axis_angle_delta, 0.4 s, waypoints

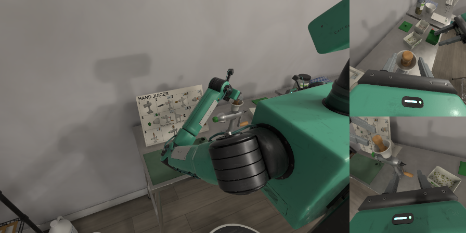R 477 -332 249, 70 43 -57, 53 -85 1, 52. L 554 -144 285, 28 -78 -57, -94 -33 0, 60. Base. Camera -125 473 796, 75 -29 -60, -37 -93 -1

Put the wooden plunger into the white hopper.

right position: 0.0 0.0 0.0
left position: -2.3 6.2 5.7; rotation: 0.65 0.35 -0.68 0.1
base: 0.0 0.0 0.0
